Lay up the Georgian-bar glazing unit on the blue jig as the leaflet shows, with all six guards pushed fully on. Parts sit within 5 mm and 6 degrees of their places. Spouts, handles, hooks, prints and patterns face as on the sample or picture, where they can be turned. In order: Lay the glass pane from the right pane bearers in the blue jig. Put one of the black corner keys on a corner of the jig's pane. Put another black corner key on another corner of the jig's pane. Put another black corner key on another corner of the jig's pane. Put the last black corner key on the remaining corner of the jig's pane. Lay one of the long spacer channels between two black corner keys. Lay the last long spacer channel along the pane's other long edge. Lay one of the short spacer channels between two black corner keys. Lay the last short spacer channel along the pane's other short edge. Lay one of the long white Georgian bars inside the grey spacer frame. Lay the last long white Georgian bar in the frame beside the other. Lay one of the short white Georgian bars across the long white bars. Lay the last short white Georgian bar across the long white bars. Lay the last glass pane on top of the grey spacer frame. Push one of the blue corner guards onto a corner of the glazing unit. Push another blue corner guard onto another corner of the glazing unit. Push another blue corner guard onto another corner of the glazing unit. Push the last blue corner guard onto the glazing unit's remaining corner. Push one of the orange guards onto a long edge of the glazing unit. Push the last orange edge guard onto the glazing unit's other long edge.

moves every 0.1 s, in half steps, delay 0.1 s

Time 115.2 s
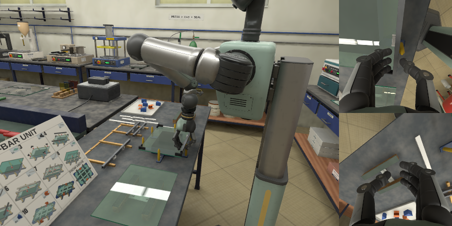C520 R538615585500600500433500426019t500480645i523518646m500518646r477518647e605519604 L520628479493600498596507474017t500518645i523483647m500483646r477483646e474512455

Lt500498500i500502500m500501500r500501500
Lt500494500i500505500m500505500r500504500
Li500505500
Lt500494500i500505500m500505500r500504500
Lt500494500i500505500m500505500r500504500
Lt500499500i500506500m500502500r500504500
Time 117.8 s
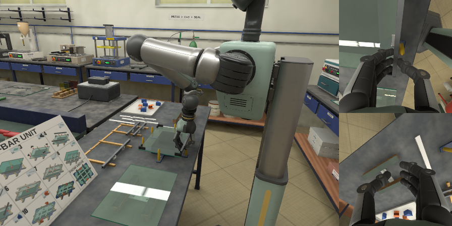C520 R538615585500600500433500426019t500480645i523518646m500518646r477518647e604519604 L520629479491600501596509474004t500511644i523489647m500489646r477489646e474513455

hold
hold
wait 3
R492496487
R480496473
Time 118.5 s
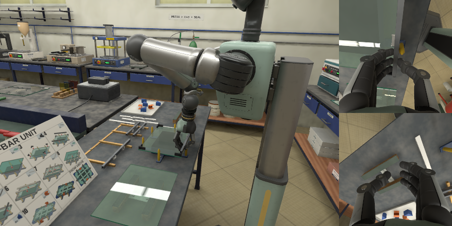C520 R538615585500600500433500426019t500480645i523518646m500518646r477518647e603519604 L520629479491600501596509474004t500511644i523489647m500489646r477489646e474513455

R460496452500498500500
R442496432500496500500e413482495 Lt500477488i500514494m500513495
R430502416500496500500e392482487
R421510407499496502500e378488475
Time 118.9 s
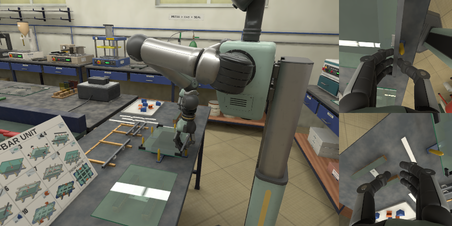C520 R526615572500600500434500425019t500480645i523518646m500518646r477518647e586516603 L520629479491600501596509474004t500511644i523489647m500489646r477489646e474513455

R419520404499494502500 L501498498
R420526405
R422534409500496500500
R430540416502494501500
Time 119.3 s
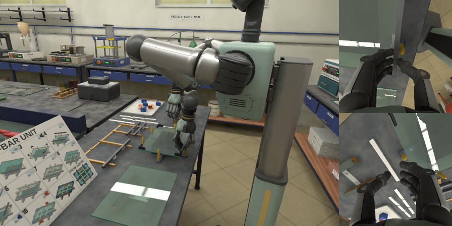C520 R508621551500600500437500422019t500480645i523518646m500518646r477518647e559518594 L520629479492600501596509474004t500511644i523489647m500489646r477489646e474513455

R440540429e414526449
R455534446499498502500e440522460
R476524468499498502500e467518477
R490514486e485510490
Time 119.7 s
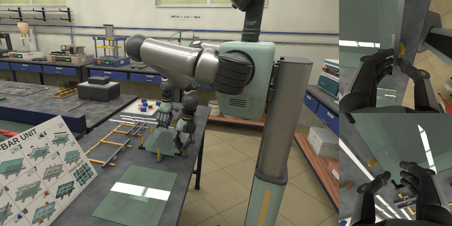C520 R498628539500600500439500421019t500480645i523518646m500518646r477518647e545523585 L520629478492600501596509474004t500511644i523489647m500489646r477489646e474513455

R499504494
hold
hold
hold
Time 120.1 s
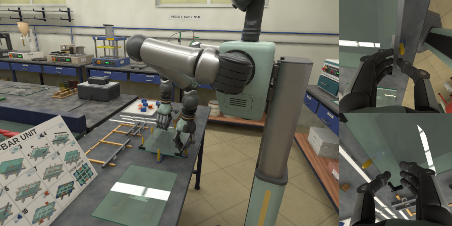C520 R497629539499600500439499421019t500480645i523518646m500518646r477518647e544523584 L520629479492600501596509474004t500511644i523489647m500489646r477489646e474513455

hold
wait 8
R501508498
R501516498 L501500498
R501512498 L501504498
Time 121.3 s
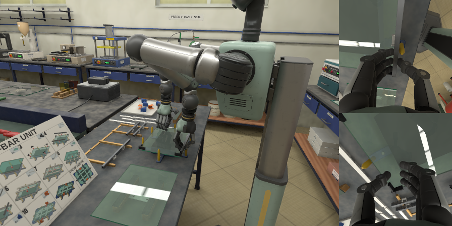C520 R497631539499600500439499421019t500480645i523518646m500518646r477518647e544524584 L520629479491600501596509474004t500511644i523489647m500489646r477489646e474513455

L501508498t500478489i500515493m500514494r500512495
L501512498
L501516498
L501516498
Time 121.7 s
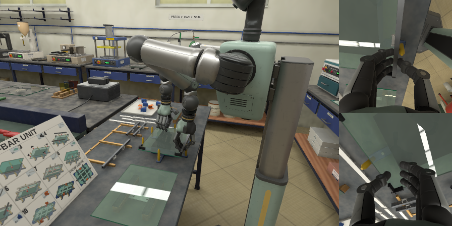C520 R497631539499600500439500421020t500480645i523518646m500518646r477518647e544524584 L520630479491600502596509474004t500511644i523490646m500489646r477489646e474514455

Rr500501500 L501514498
hold
Lt500476487i500513495m500513495
R501498498 L501506498500500500500
R501488498 L501502498
R501488498 L501500498
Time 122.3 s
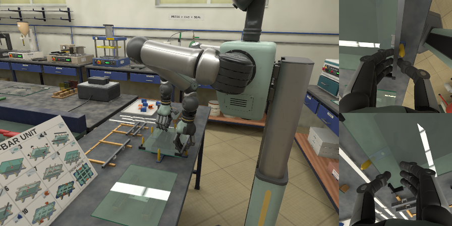C520 R497631539500600500439500421019t500480645i523518646m500518646r477518646e544524584 L520631479491600502596509474004t500511644i523490646m500489646r477489646e474515455

hold
L502502497
hold
hold
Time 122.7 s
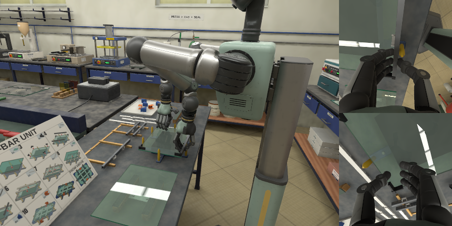C520 R497629539499600500439499421020t500480645i523518646m500518646r477518646e544523585 L520631479491600502596509474004t500511644i523489646m500489646r477489646e474515456

R501498498
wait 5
R501494498 L501500498t500488495i500507498m500507498r500506498
R503488500500502500500 L501498498t500501500i500501500m500501500r500501500
R511480508500508500500 L502498497i500499500m500499500r500499500
R521472519500516500500 L502498497
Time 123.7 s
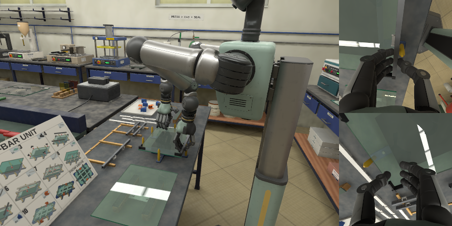C520 R498628539499600500438499422020t500480645i523518646m500518646r477518646e546522586 L520631479491600502596509474007t500513645i523489647m500489647r477488646e474515456

R537464538500528500500 Lt500500499i500499499m500499499r500499499
R551458556500540500500 Li500499500m500499500r500499500
R565458571500552500500e589480551 L503496500t500504500i500495500m500495500r500496500
R572464578501558498500e597482546 L501490498t500504500i500496500m500496500
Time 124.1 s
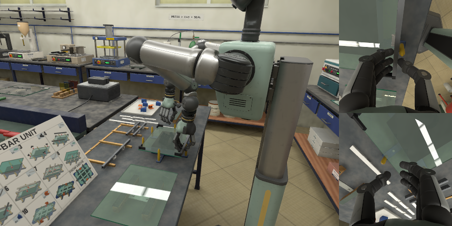C520 R506620549499600499421499439020t500480645i523518646m500518646r477518646e561518595 L520631479491600502596509474009t500514644i523487647m500487646r477487646e474514456

R578470584501564498500e608490542 L500484497t500504500
R579478585501564498500 L497478498500496500500
R578484584501564498500 L486472500501484498500
R577492581501562498500 L472472502503470500500t500502500i500498500m500499500r500499500
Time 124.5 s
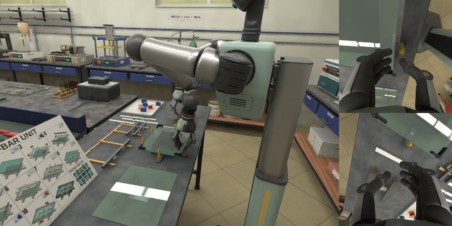C520 R523614568499600500402499482020t500480645i523518646m500518646r477518646e586518603 L520627479491600502597509476017t500518645i523484646m500483646r477483646e473511453

R569498573501556498500 L453476501504452498500e481476450
R556502559501546498500 L440482499503436495500m500499500
R539504542501532498500 L429488496503422495500
R523502523500518500500 L425492496505418496500r500499500
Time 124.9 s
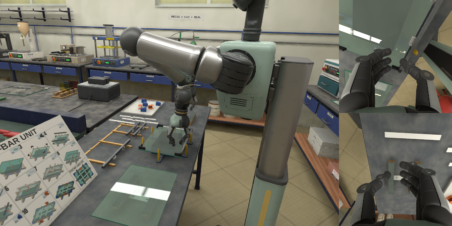C520 R537614584500600500402500521020t500480645i523518646m500518646r477518646e604521604 L509622479494600501598506516019t500519645i523482647m500482646r477483646e468507440

R512500511500510500500 L421494498505414496500
R504500501 L421496501503414495500
L426498501501416496500e490506456
L424500500501414496500e492508460
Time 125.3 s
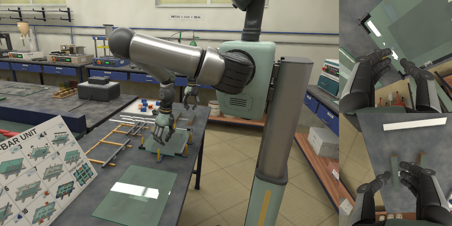C520 R539615586500600499404500527020t500480645i523518646m500518646r477518646e606522604 L492621480497600501569502573020t500519645i523482647m500482646r477482646e464509426

L423502502501414498500e491516464
L424504500501416498500e492520470
L424506500500414497500e493522478
L424508500500416497500e494522484
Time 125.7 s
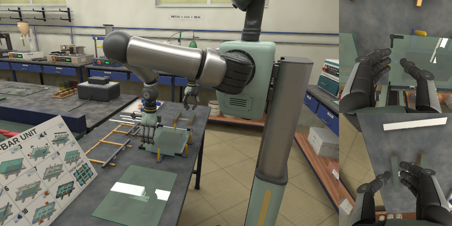C520 R539615586500600499404500527020t500480645i523518646m500518646r477518646e606522604 L475622480499600500511500599020t500519645i523482647m500482646r477482646e462513419

L424510500500416497500e497520493
Re491492499 L426510501500416497500e496524495
L424512503497414498500
L426516501497416498500
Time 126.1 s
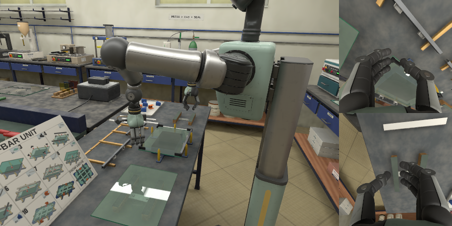C520 R539615586500600499404500527020t500480645i523518646m500518646r477518646e606522604 L460624481502600500456501590020t500519645i523482647m500482646r477482646e462516417

L430524499497420498500
L434524500496426499500
L446524501497438500500
L463520501497456500500
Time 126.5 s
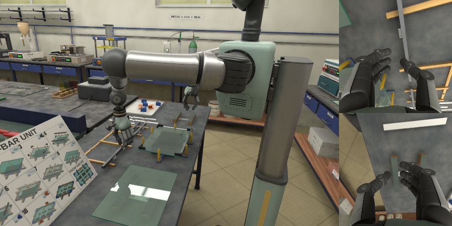C520 R539615586500600500404500527020t500480645i523518646m500518646r477518646e606521604 L443629482505600499410505543020t500519645i523482647m500482646r477482646e462525421

L480514498498474499500
L494508498500490500500
L500504497
L500500497
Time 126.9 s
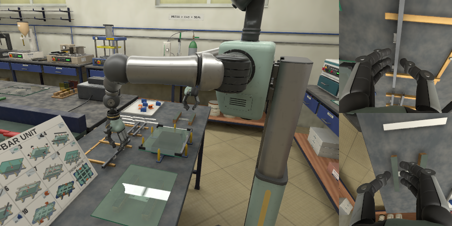C520 R539615586500600499404500527020t500480645i523518646m500518646r477518646e606521604 L438632482506600498404506526020t500519645i523482647m500482646r477482646e462528423

hold
hold
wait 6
L501502498
L501506498
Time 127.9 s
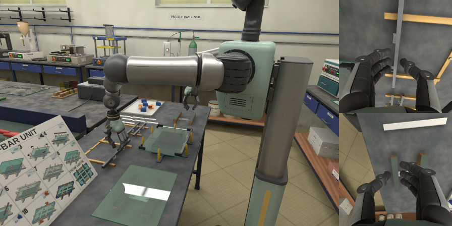C520 R539615586500600499404500527020t500480645i523518646m500518646r477518646e606521604 L438632482505600499404505527020t500519645i523482647m500482646r477482646e462528423

L501514496
L501518496
L502520497
L502518497
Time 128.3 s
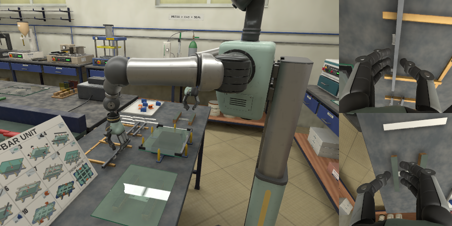C520 R539615586500600499404500527020t500480645i523518646m500518646r477518646e606521604 L438636482505600498404506527020t500519645i523482647m500482646r477482646e462530424

L501514498
L501508498t500499500i500502500m500501500r500501500
Lt500496500i500505500m500505500r500504500
hold
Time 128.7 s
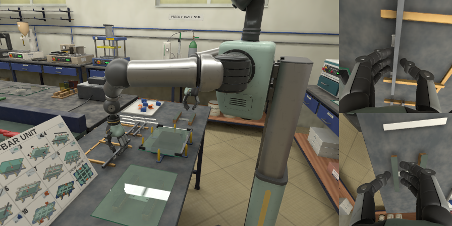C520 R539615586500600499404500527020t500480645i523518646m500518646r477518646e606521604 L438638482505600498404505527019t500519645i523483647m500483646r477482646e462532425

Lt500496500i500505500m500505500r500504500
Lt500496500i500505500m500505500r500504500
Lt500496500i500505500m500505500r500504500
Lt500496500i500505500m500505500r500504500
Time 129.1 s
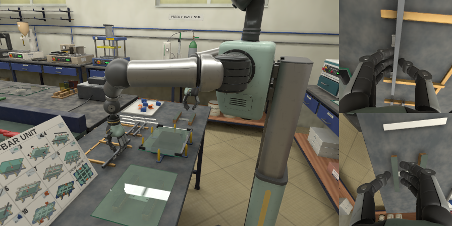C520 R539615586500600499404500527020t500480645i523518646m500518646r477518646e606521604 L438638482505600498404505527008t500514645i523489647m500489647r477488646e462532425

Lt500501500i500501500m500500499r500504500
Lm500499500r500505500
Lt500490496i500505498m500506498r500504498
Lt500480491i500511495m500511496r500507496
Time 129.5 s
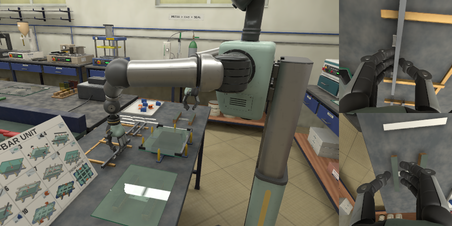C520 R539615586500600499404500527020t500480645i523518646m500518646r477518646e606521604 L438638482505600498404505527008t500515645i523490647m500490647r477491647e462532425

Lt500474486i500514494m500514494r500510495
Lt500476487r500511495
L501496498m500514494
R501496496 L503492500t500477488r500512495
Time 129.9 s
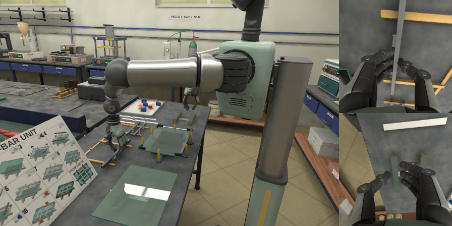C520 R539615586500600499404500527020t500480645i523518646m500518646r477518646e606521604 L438638482505600498404505527004t500512644i523491646m500491646r477490646e462532425

R497496483502496501500 L509482504
R490494466502490501500 L521472512
R482494438500480500500 L536462528
R475496411500472500500 L550456543e502478528
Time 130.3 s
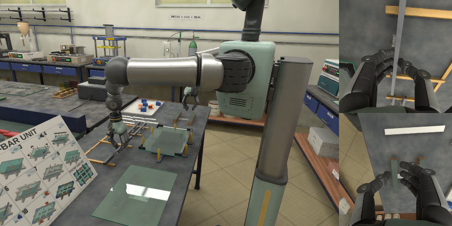C520 R536614579499600500402499519020t500480645i523518646m500518646r477518646e601520604 L442633486505600499404505527004t500512644i523491646m500491646r477490646e462529425

R467504391500466500500 L567454557498500499500e506476543
R462510380500462500500 L577454564e511472554
R461518375500460500500 L585454570500500497500e515464559
R463526376499462502500 L582460568e519468563
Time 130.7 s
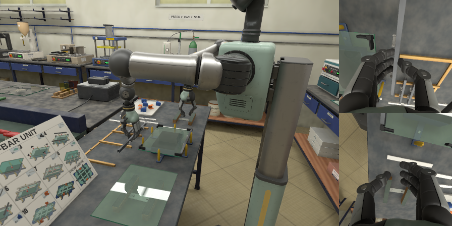C520 R528617554500600501400500491020t500480645i523518646m500518646r477518646e577518601 L458623500506600498404506526004t500512644i523491646m500491646r477490646e464522435

R466536378499462502500 L580478564
R466540385500464500500 L573492559501502498500
R471540409500472500500 L554508541
R479536429499478502500 L538514529500500497500
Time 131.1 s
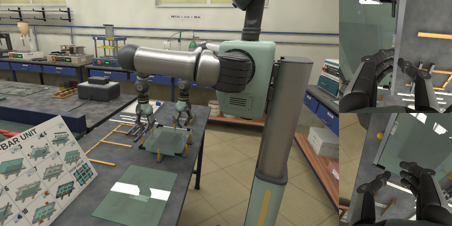C520 R521625530500600500406500466020t500480645i523518646m500518646r477518646e550524589 L473622513507600498404507527004t500512644i523491646m500491646r477490646e469522447

R488524458499486502500 L521512515
R496514478 L513508506
L503504500
hold
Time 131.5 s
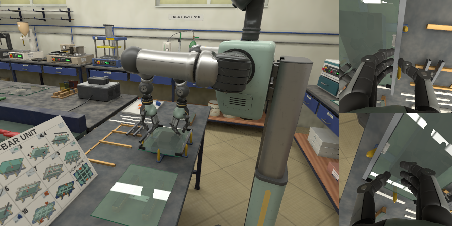C520 R519629524499600500408500461020t500480645i523518646m500518646r477518646e545527585 L476624515508600497404508527004t500512644i523491646m500491646r477490646e470524450

hold
L501498498
hold
R501500498
hold
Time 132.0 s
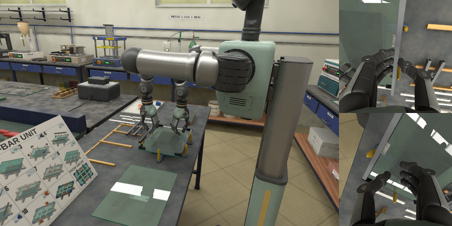C520 R519629525499600500408499461020t500480645i523518646m500518646r477518646e545527585 L476624515508600497404508527004t500512644i523491646m500491646r477490646e470524450

R501500498
R501500498
hold
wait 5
L502500497499498502500
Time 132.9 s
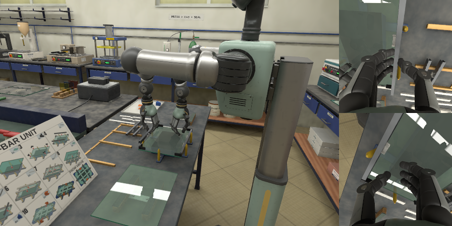C520 R519630525499600500408499461020t500480645i523518646m500518646r477518646e545527586 L476624515508600497404508527004t500512644i523491646m500491646r477490646e470524450

L505502496
L505504496499498502500t500478489m500515493
L504504498
L501504498
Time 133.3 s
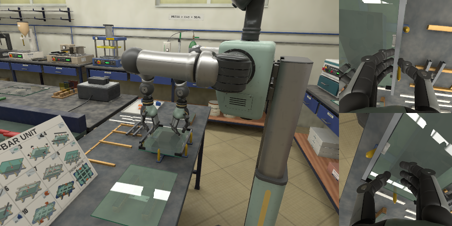C520 R519630525499600500408499461020t500480645i523518646m500518646r477518646e545527586 L476625515507600497404507525004t500512644i523491646m500491646r477490646e470524450

L501506498499500502500
L501506498
L503502500
L503500500
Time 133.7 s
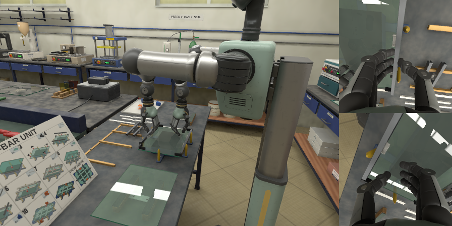C520 R519630525499600500408499461020t500480645i523518646m500518646r477518646e545527586 L476626515506600496404507525004t500512644i523491646m500491646r477490646e471525452

L503502500
L501504498503500500500
L501504496504500498500
R502508497 L501506496
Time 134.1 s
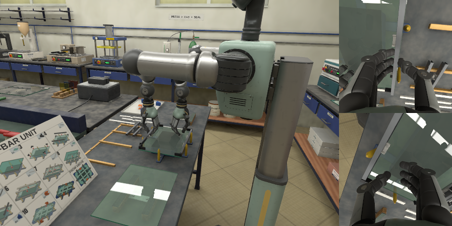C520 R519630525499600500408499461020t500480645i523518646m500518646r477518646e545527586 L476627515507600497404507525004t500512644i523491646m500491646r477490646e470526451

R502516497e495504497 L502510497
R501512498e497504498 L501512498
R501510498 L501512498
L498512499
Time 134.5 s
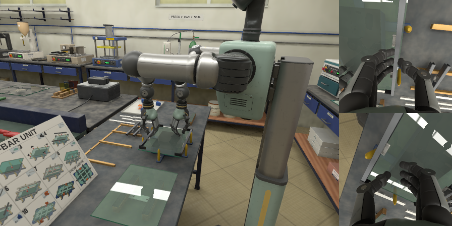C520 R519631525499600500408500461019t500480645i523518646m500518646r477518646e545527585 L476630515507600498404507526004t500512644i523491647m500491646r477490646e470527451

L500512497
Rr500500501 L501514498
Rm500501501 L501518498
Ri500501501 L501518496t500477487m500513494
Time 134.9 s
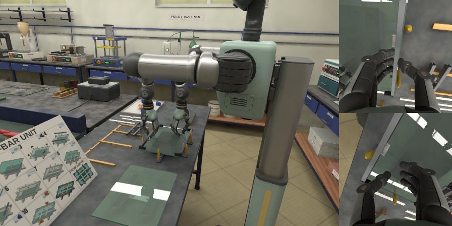C520 R519631524499600500408499461019t500480645i523518646m500518646r477518647e545528585 L476631515507600498404507525004t500512644i523491646m500491646r477490646e471528451

R501508498
R501500498 L501508496
R501492498 L502500497
R501490498 L502498497
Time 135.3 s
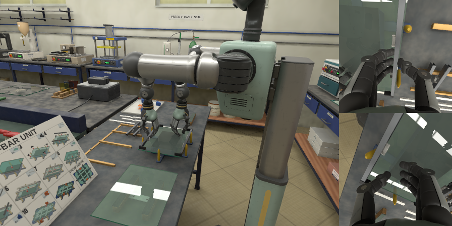C520 R519630525499600500408499461020t500480645i523518647m500518647r477518647e545527585 L476630515507600498404507526004t500512644i523491647m500490646r477490646e471528451

hold
hold
hold
hold
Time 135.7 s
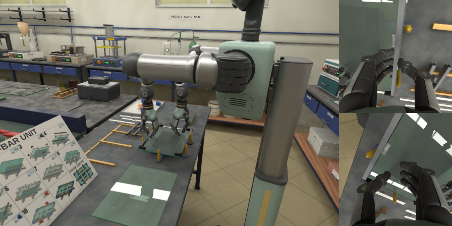C520 R519630525499600500408499461020t500480645i523518647m500518647r477518647e545527585 L476630515507600498404507526004t500512644i523491647m500490646r477490646e470528451

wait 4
Lt500488495i500507497m500507498r500506498
L501496498t500499500i500501500m500501500r500501500
Lt500501500i500499500m500499500r500499500
hold
Lt500500499i500499499m500499499r500499499
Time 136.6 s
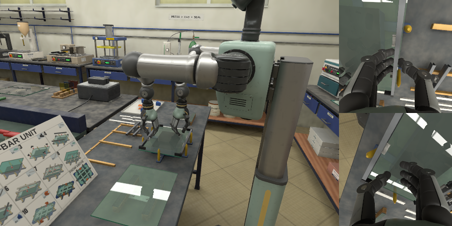C520 R519630525499600500408499461020t500480645i523518647m500518647r477518647e545527585 L476630515507600498404507526008t500514644i523489647m500489647r477489647e470528451

Lt500500499
L502494497t500503500i500496500m500496500r500496500
L501490496t500503500i500497500m500497500r500497500
R501494498 L501482496r500497500
